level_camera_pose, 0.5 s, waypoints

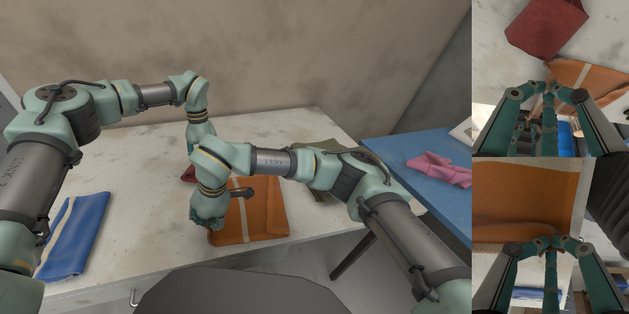R -71 484 279, -14 99 4, -33 -1 -95, 4, tips 0 -10 147, 9 4 147, -9 7 147. L -99 458 475, 7 98 -17, 56 11 82, 0, tips 0 3 148, 7 -9 147, -3 -5 147. Base. Head 6 42. Camera 1345, 0 67 74, 100 0 0
R482621320486599504467499405004t500500500i500500500m500500500 L475614369507598483556511582000t500500500i500500500m500500500 B500500500 E500500

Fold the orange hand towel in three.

R492623321474596507437488424033t500528481i465482470m532480471 L491618374487599495524509597043t500470477i468524469m532522467
